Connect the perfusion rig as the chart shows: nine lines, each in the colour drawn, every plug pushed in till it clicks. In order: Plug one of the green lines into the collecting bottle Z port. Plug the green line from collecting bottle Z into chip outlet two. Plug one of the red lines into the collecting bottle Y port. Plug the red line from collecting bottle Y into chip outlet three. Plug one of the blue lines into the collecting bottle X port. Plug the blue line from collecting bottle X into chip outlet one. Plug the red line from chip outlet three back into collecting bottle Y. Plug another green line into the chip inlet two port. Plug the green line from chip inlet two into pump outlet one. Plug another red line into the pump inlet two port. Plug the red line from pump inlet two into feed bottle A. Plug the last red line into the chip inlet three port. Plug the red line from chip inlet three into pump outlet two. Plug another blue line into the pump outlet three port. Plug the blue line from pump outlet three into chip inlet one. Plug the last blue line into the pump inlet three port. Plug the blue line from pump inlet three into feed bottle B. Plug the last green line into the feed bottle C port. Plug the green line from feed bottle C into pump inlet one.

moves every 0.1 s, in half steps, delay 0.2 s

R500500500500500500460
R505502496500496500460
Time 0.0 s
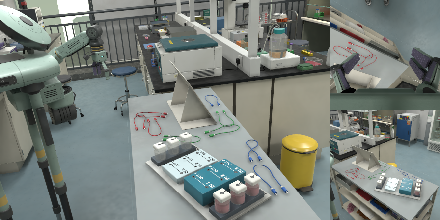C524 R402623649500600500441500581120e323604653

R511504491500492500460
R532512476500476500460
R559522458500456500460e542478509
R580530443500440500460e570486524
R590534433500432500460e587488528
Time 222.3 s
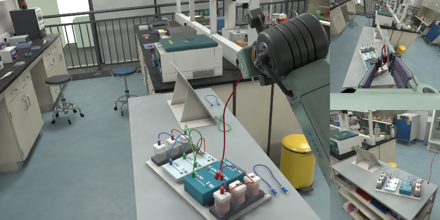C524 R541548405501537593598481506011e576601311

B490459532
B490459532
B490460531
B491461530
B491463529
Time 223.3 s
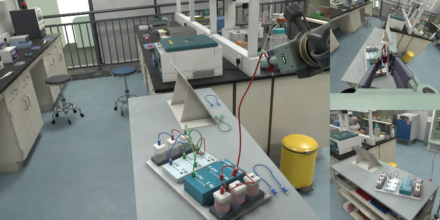C524 R554548410480537591594482528011e608601327

B492470523
B493471522
B493472522
B493474521
B493476519
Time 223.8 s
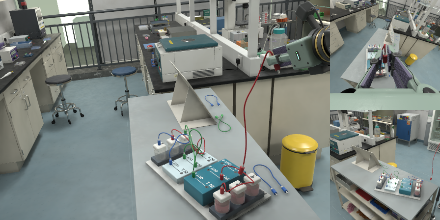C524 R558548414471537588591481537011e620601335

B494477518
B495478517
B495480515
B495482514
B495483513
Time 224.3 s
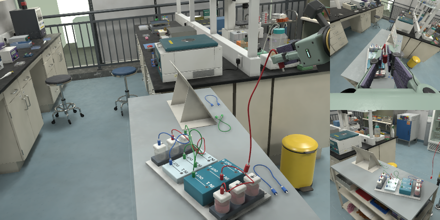C524 R561548417466537586588481543011e628601342

B496485512
B497487511
B497488510
B497489508
B497491507
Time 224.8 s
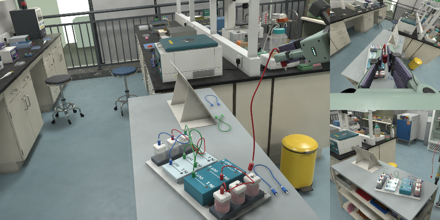C524 R563548418462537585586481547011e633601347

B498493505
B499495504
B499497503
B499498502
hold
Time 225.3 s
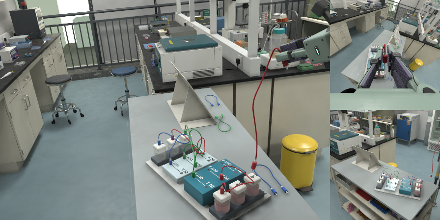C524 R564548419460537584585481549011e635601349

hold
hold
hold
hold
hold
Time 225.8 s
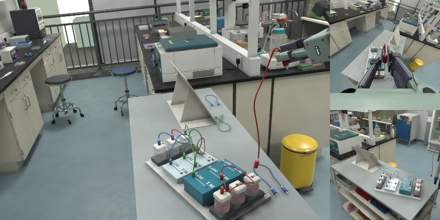C524 R564548419460537584585481549011e635601349

hold
hold
hold
hold
hold
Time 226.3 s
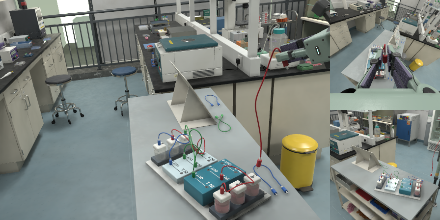C524 R564548419460537584585481549011e635601349

hold
hold
hold
hold
hold
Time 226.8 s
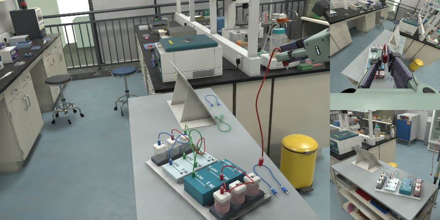C524 R564548419460537584585481549011e635601349

hold
hold
hold
hold
hold
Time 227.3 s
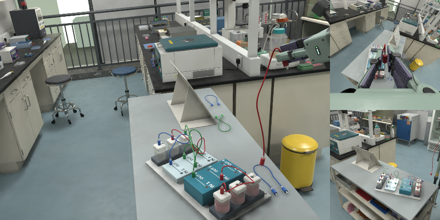C524 R564548419460537584585481549011e635601349

hold
hold
hold
hold
hold
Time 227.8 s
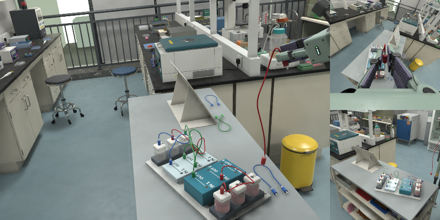C524 R564548419460537584585481549011e635601349

hold
hold
hold
hold
hold
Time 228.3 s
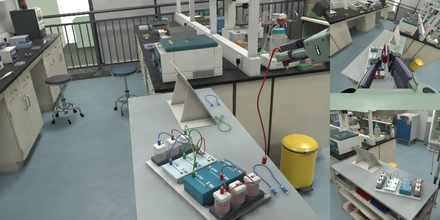C524 R564548419460537584585481549011e635601349

hold
hold
hold
hold
R501502507499500498500
R501504517497502497500
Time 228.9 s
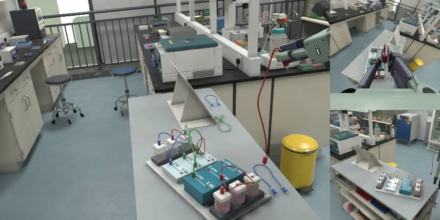C524 R564548419460537584585481549011e635601349

R503506529498502494500
R506508537496504493500
R507510549494506490500
R508514562494506487500
R508518572493506485500e472480519
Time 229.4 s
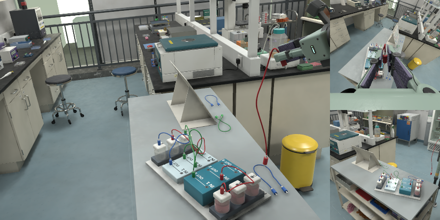C524 R565550426464541584586479547011e633598351

R509520582491508484500e441490524
R512522595489508481500e414498534
R513526605489510478500e400500546
R513528615489510478500e393500560
R513532620487510479500e393496572
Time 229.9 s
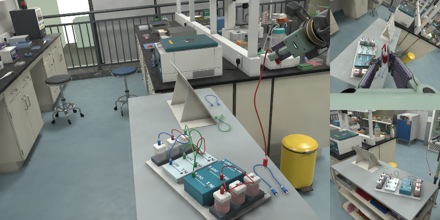C524 R568556450479554581584468543011e616595359

R510534620489508483500e397502580
R510534620490506485500e404506587
R509538621490504488500e405510602
R506540618489502491500e425506598
R505542620490502495500e438504600
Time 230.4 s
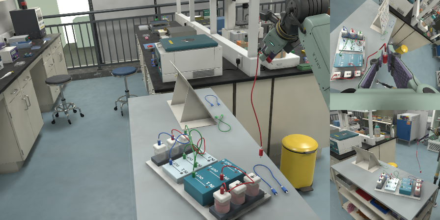C524 R571565483494565576581459542011e589596382

R503544618490502498500e443508606
R499546619490500501500e452510607
R497548613490498503500e464506599
R496554606491496508500e470512594
R492560596491494511500e476518583
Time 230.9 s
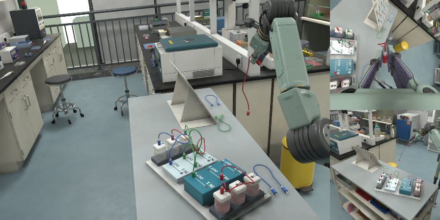C524 R572577515496573568581462545011e575597410

R489568583489494512500e487512561
R487572569490494513500e486520551
R486580554490494513500e484532546
R483586541490494513500e485532529
R478592527492494515500e487530506
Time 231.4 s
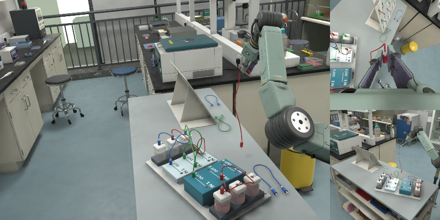C524 R569596536485579560582475552011e570603428

R477590509493494516500
R467594492496494517500
R459594477500494518500
R453598464503494519500
R450596453506496519500e490564427
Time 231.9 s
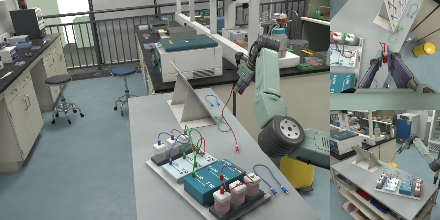C524 R563618538472579555581489558011e567612423

R442590447507496518500e495572420
R435586445509496516500
R435578448510498515500
R436572449513498515500
R440564454513498512500
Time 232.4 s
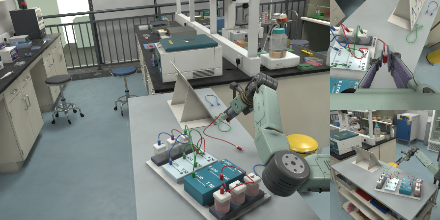C524 R546644524456568559580499561011e567630402

R444554459512500511500
R448546463511500509500
R453544466509500508500
R464536476508500506500
R470528481507500505500
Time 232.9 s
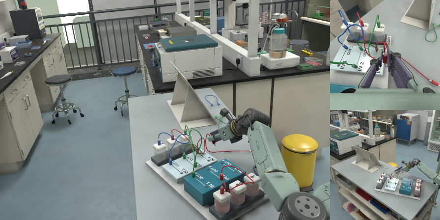C524 R532659514450556566579500561011e573648387

R480522486
R487516490
R493512498
R497508500
R500504500
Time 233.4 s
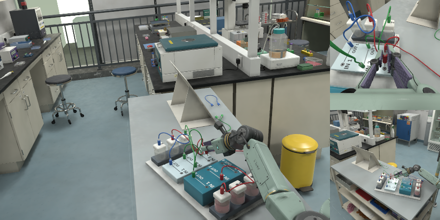C524 R526664510449553567580500561011e575655383

hold
hold
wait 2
R505510496
R508520494500498500500
R506520495
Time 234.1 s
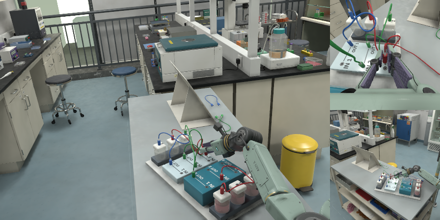C524 R527666510449553567579500561011e576655383

R503514497
R502510499
R503510497
R505506493
R508504491
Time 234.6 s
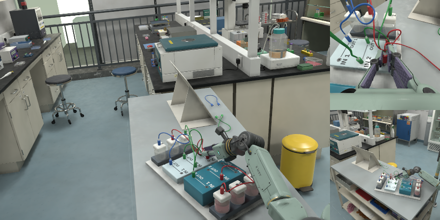C524 R528669509448552567579500561011e577658382

R508504488493500495500
R507504489485500489500
R503504492476500481500
R502504493469500476500
R500504497467500473500
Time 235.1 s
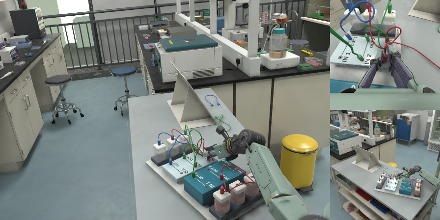C524 R529668508452561563579500561012e575652383

R500504500468498475500
R500502500479498484500
R502502499490500495500
hold
hold
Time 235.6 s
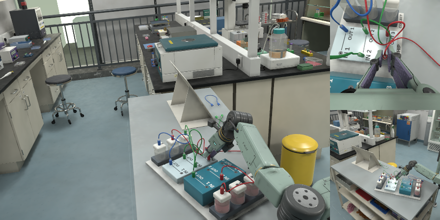C524 R529668508463579548579500561011e570639392

R502502499499500498494
R502502499499500498494
R502502499499500498494
hold
R502506499
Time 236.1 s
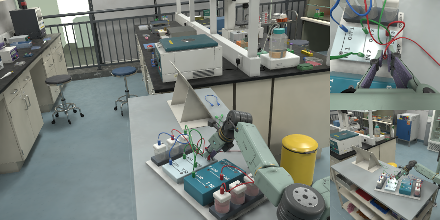C524 R529668508463579548579500561011e570639392

R502514499
R502524499
R502530499
R502530499
R502522499
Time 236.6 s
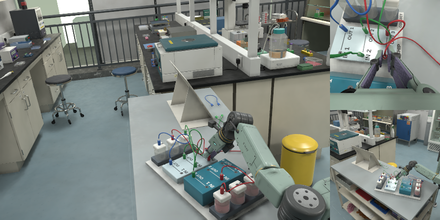C524 R529670508462579548579500561011e570640391

hold
hold
R502512499
R502504499496500495513
R502502499
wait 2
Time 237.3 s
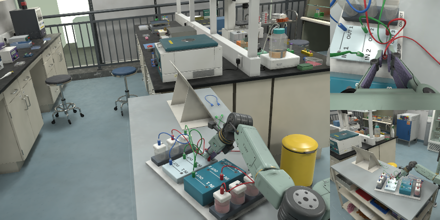C524 R529670507463579548579500561013e570640391

hold
hold
hold
R502496499
R503490495
R511472485
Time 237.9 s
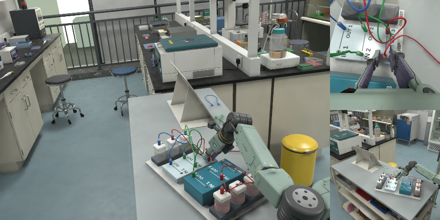C524 R529670507463580548579500561024e570640392

R519454479
R527438479499496496500
R536436487497490490500
R556454513496476477500
R572478538494462465500
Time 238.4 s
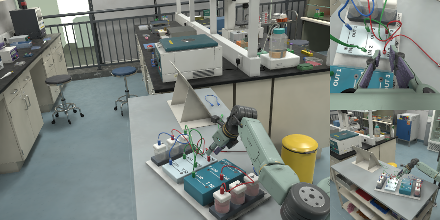C524 R534659503464581546578498563024e572632389

R582498559489452459500
R587506568486446456500
R591510570482442457500
R591510570480440462500
R587514565480442467500
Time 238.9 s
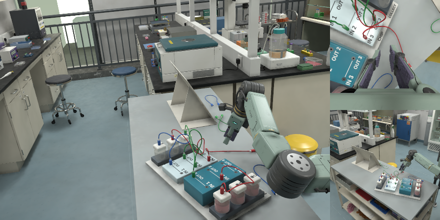C524 R557656517481595524538485591024e566618415

R582524562480444470500
R569546554481454477500
R551568541484466485500
R528574521492480491500
R512564508
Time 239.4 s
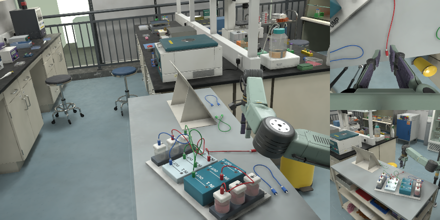C524 R575663532497600502494497600024e567615442

R503542500500498500500
R500520500
hold
R500500500
R500500500
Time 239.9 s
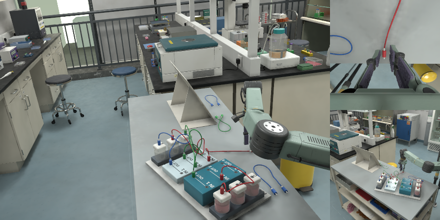C524 R578675533500600499487501599024e566619444

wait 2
R500508497502500499500
R500518497
R499530496
R500534497
R500528497e495522497
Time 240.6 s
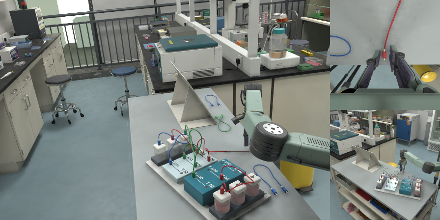C524 R578680533500600500488500599024e565621443

R500516500
R500508500
hold
R500502500500500500485
hold
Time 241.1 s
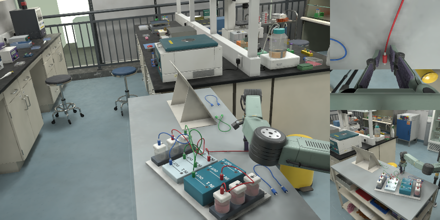C524 R578683533500600500488500599024e565624443

hold
hold
hold
hold
hold
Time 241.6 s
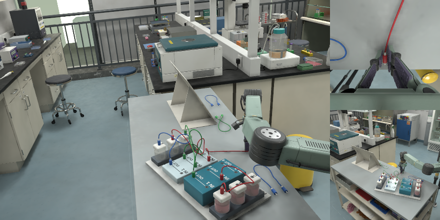C524 R578683533500600500488500599011e565624443

hold
R500494500
R499486498
R495468497500500503500
R489448491500500506500
R475428477497500515500
R459416461497500524500
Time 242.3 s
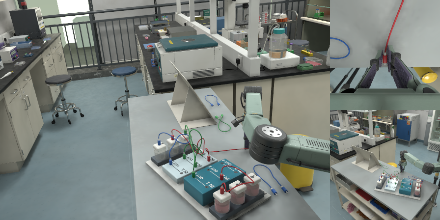C524 R576674531497600500488499599011e565620442

R443416449496500532500
R433426439494500539500
R419442427492500543500
R411460421494500545500e510478434
R405470416494498545500e503500429
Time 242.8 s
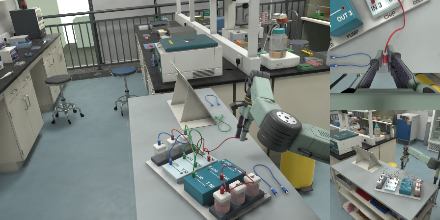C524 R558655515464593496488500599011e570603430

R405474416494498545500e510494426
R406474414493500548500e513494426
R409476415493500548500e509512427
R409480417492498546500e513508429
R418488425494498542500e511520436
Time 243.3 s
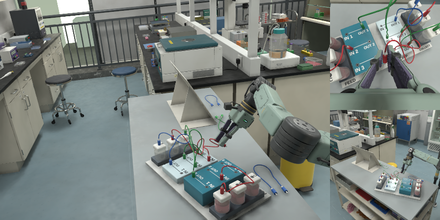C524 R533648492429570491487500599011e572604409

R441510446496500532500e498540452
R463536466498500520500e493542470
R481548484498500510500
R493544495
R500530500
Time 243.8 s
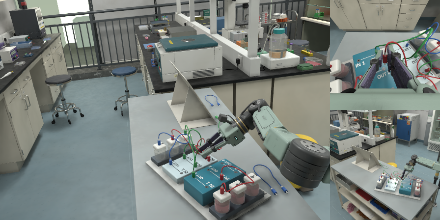C524 R521653481416553489487500599011e573611398

R501516502
hold
hold
hold
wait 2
R504512499
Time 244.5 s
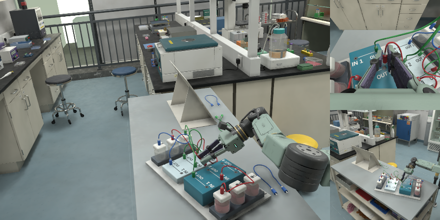C524 R522657482416553489487500599011e572613399

R507520496
R506520498
R503512500
R501510502
R504508502
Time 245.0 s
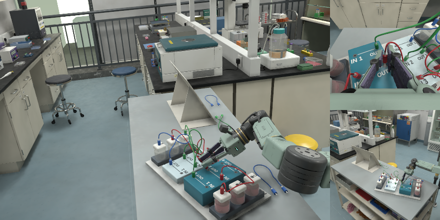C524 R523661481416553489487500599011e571614399

R508506501502500499500
R511502501
R514502501501500492500
R514502501501500483500
R511502501504500471500
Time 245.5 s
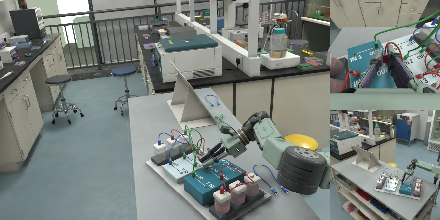C524 R524661482417555489487499599012e571615399

R508502501505500459500
R506502500505500456500
R500504500506500461500
R500504500504502473500
hold
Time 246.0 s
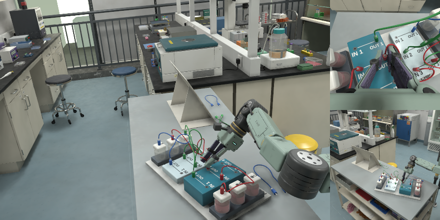C524 R525661482437577492486499599012e571617397

hold
R506502500500500497494
R506502500500500497494
R504502502500500497494
hold
